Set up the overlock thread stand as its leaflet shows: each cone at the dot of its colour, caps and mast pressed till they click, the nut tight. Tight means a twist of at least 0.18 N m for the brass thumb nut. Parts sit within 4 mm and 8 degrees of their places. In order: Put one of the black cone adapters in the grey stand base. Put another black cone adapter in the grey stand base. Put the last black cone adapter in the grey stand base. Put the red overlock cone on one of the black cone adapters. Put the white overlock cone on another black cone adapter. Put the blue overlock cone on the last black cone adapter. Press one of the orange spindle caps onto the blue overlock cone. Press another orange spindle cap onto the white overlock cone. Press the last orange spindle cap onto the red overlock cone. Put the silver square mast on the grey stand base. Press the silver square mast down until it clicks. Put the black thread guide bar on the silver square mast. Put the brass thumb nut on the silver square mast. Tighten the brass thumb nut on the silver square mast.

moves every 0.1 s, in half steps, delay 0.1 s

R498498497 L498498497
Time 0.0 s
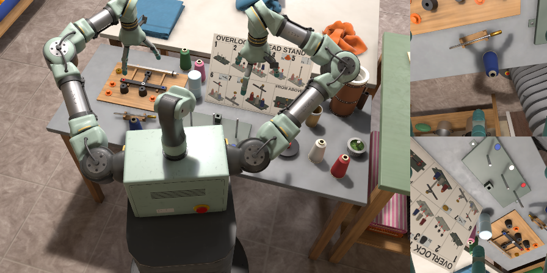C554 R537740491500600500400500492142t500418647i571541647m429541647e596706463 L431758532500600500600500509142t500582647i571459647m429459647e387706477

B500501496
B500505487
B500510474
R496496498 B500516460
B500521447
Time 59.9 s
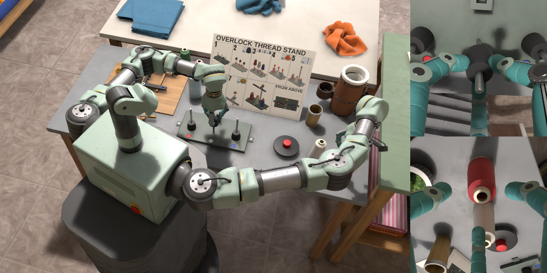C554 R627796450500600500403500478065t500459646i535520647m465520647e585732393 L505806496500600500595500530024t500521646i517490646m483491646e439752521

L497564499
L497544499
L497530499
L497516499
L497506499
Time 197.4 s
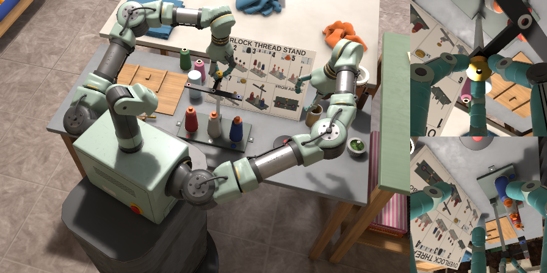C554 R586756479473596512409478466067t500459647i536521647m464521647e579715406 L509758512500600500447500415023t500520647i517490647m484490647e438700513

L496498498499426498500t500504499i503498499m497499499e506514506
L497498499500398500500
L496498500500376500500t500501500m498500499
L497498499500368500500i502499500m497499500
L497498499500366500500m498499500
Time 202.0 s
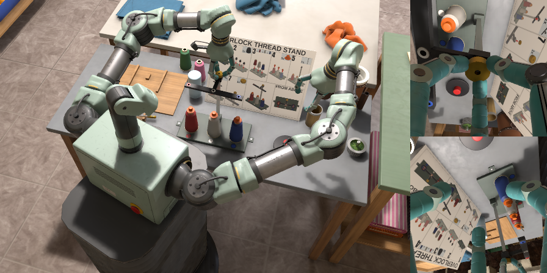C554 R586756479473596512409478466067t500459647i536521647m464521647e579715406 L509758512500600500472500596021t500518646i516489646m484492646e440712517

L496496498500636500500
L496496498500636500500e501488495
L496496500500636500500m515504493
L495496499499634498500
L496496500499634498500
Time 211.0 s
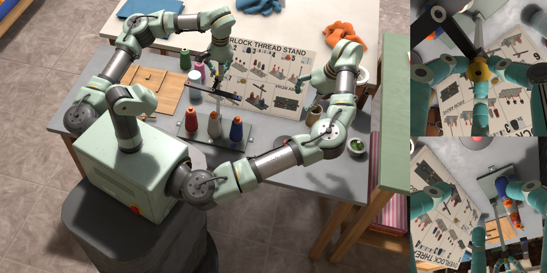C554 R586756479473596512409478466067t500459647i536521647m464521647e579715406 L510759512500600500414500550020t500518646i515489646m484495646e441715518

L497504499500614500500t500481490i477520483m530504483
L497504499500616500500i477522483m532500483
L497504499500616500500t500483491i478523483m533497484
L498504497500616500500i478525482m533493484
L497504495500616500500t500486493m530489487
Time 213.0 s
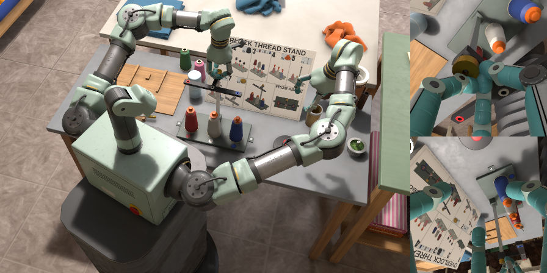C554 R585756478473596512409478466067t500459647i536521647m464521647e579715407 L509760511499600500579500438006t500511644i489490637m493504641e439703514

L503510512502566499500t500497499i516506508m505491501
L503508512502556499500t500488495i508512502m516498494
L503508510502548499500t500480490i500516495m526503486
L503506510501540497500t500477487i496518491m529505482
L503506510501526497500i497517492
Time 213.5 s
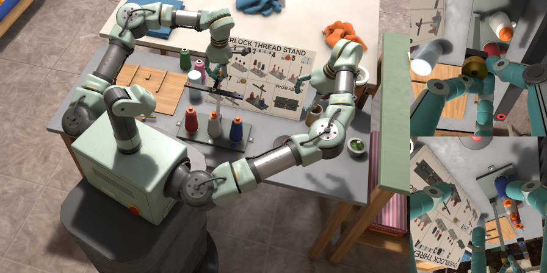C554 R585756479473596512409478466067t500459647i536521647m464521647e579715407 L508759511499600500541500409014t500516647i487492637m487505644e439702514

Lt500479488i498516494m526501485
Lm525499487
Li499515496
hold
L498498501500500500500t500485492i497508496m518503490
L499498505t500495498i500504499m507500498
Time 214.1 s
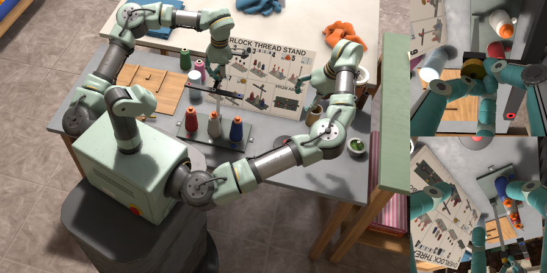C554 R585756478473596512409478466067t500459647i536521647m464521647e579715407 L509760511500600500530500405014t500514646i485494635m489510642e438702514

L502496511t500501500i501500500m500499500
L502496511502500499500t500502500i502499500m498498500
L501496509t500502499i504498501m498497500
Lt500502499i506498501m498495500
Lt500509499i525488509m490487503
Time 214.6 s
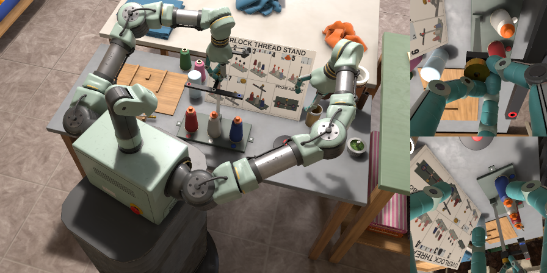C554 R585756479473596512409478466067t500459647i536521647m464521647e579715407 L509759512500600500530500405020t500519647i484493633m486511641e439701514

L499494503t500511499i537489512m490479504
L499492503t500510499i544487514m489478504
L501492497t500501501i546495512m497485503
L501492497t500496501i527500506m501495501
Li501505502m503500501
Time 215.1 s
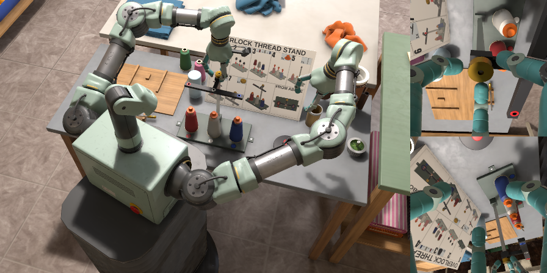C554 R586756479473596512409478466067t500459647i536521647m464521647e579715406 L509759513500600500530500405043t500530646i525482646m475488646e439701513

Lt500497500i488505500m503501500
hold
hold
Li497501499
Lt500496500i495502499m504502500
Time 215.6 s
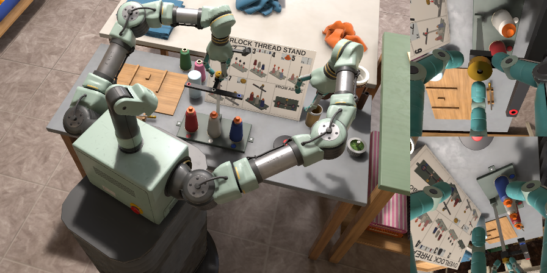C554 R585756479473596512409478466067t500459647i536521647m464521647e579715406 L509758512500600500530500405035t500525647i523487647m478487647e438700513

L496500498t500495500i495503500m504503500
L493500497t500495500m504503500
Lt500495500i496502500m504503500
L495500499t500501500i495503500m500500499
L497502499i495503500m499500500
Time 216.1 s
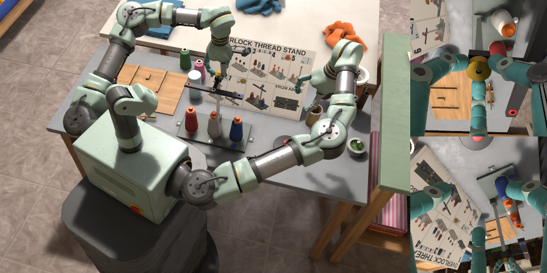C554 R586756479473596512409478466067t500459647i536521647m464521647e579715406 L509758512500600500530500405025t500520647i518490647m482490647e438700513

L497506499t500494498i495503498m506503498
L496508498500510500500t500487495i487507492m515508493
L496508498500522500500
L496506498500532500500t500487494i485509491m516509492
L496506500500534500500t500486494i483511490m518510491
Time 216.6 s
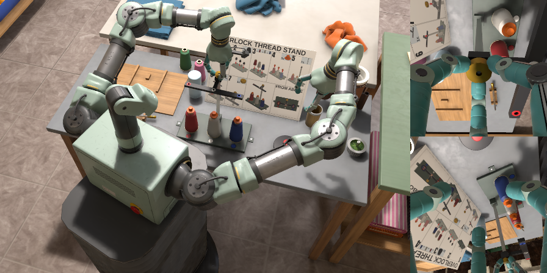C554 R586756479473596512409478466067t500459647i536521647m464521647e579715406 L509759512500600500523500403021t500519646i515490646m483491646e438701513

L497504499500532500500t500484492i482513488m521511488
L495504499500528500500t500482491i480515486m524512486
L496504498498520501500t500480490i479517485m527512484
L495504499t500479489i479518484m528512483
Li479519484
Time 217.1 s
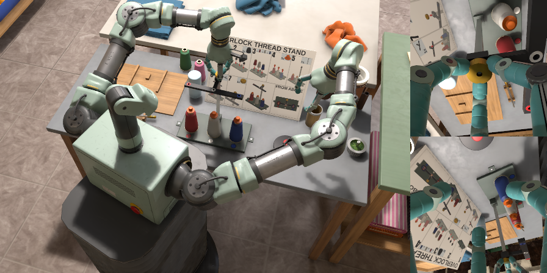C554 R586756479473596512409478466067t500459647i536521647m464521647e579715406 L509759512500600500504500400020t500519646i513489645m483492646e438700513

L495504499500502500500
hold
Li481520485m527511483
L496504498500510500500
L496504498500518500500
L496506498500526500500
L495506499500526500500i482521486
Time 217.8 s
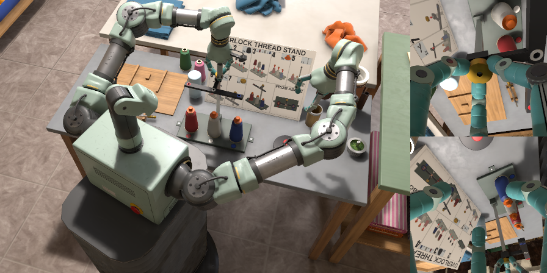C554 R586756479473596512409478466067t500459647i536521647m464521647e579715406 L509759512501600500500500400020t500519646i512489645m484491645e438701513

L495506499501520502500
Li484523486m528511484
hold
Lt500478488i485524486m528509483
hold
L495506499498500501500
L495504499498490501500i486525486
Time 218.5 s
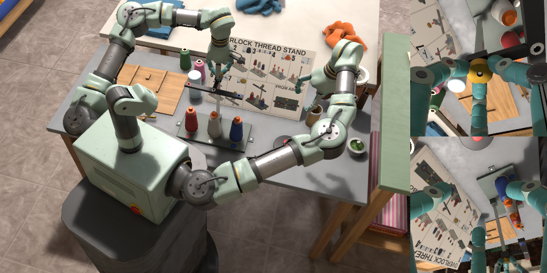C554 R586756479473596512409478466067t500459647i536521647m464521647e579715406 L509759512500600500488500401020t500519646i512488645m484492645e438700513

L495506499498478501500
L496506498500470500500i486526486m528508484
L496504498500468500500
L496504498500476500500
Lm524511485
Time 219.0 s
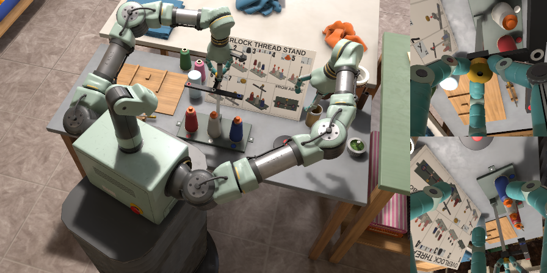C554 R585756479473596512409478466067t500459647i536521647m464521647e579715406 L509759512501600500504500400019t500519646i514490645m487489645e438700513

Lm521513486
hold
hold
L498506497499496503500
L498506497499484503500i483522486m520514486
L498506497498480501500
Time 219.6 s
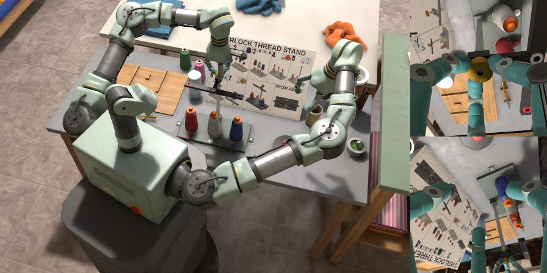C554 R585756479473596512409478466067t500459647i536521647m464521647e579715406 L509759512501600500511500401019t500520646i515492645m489489645e438701513

L498506497500486500500t500476488m519515487
L498506497500494500500
Lt500476487i482520486m517516487
hold
Li481519487m516516488
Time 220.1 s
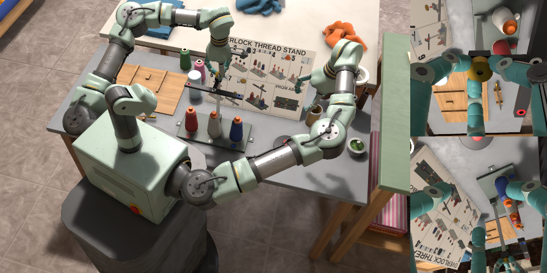C554 R585756479473596512409478466067t500459647i536521647m464521647e579715406 L509759512501600500520500402019t500520646i516493645m490488645e438701514

L499498498500500500500t500487495i490509495m508509495
L498498497t500500501i499500500m501500500
Lt500502500i501500500m499499500
L500500496t500503499i502499499m498499499
L498490497t500503499i503499500m497499499
L498472497t500507500i507496500m491497500
L496448498t500515500i514491501m481493501
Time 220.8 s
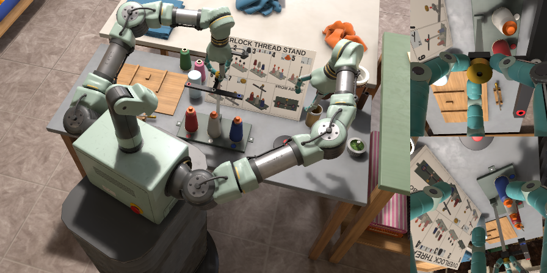C554 R586756479473596512409478466067t500459647i536521647m464521647e579715406 L509759512501600500520500402026t500523646i518491646m486486645e438701513

L496424498t500518500i517489501m477492501
L496420498m483494501
L497426499i508495500
L497450499m497499500
L496472500m499500500
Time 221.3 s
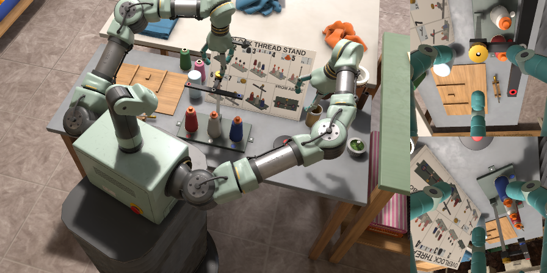C554 R586756479473596512409478466067t500459647i536521647m464521647e579715406 L509746512501600500520500402068t500542647i536480647m464478646e438693509

hold
hold
hold
hold
hold
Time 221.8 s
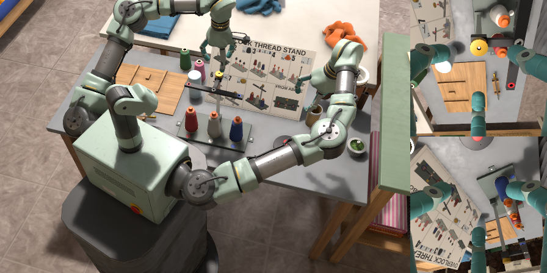C554 R586756479473596512409478466067t500459647i536521647m464521647e579715406 L509742512501600500520500402070t500543647i537479647m463478646e438691508

hold
hold
hold
hold
hold
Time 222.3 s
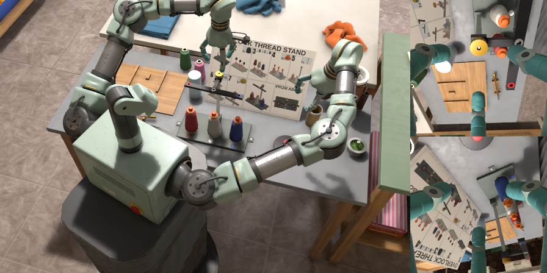C554 R586756479473596512409478466067t500459647i536521647m464521647e579715406 L509742512501600500520500402070t500543647i537479647m463478646e438691508

done
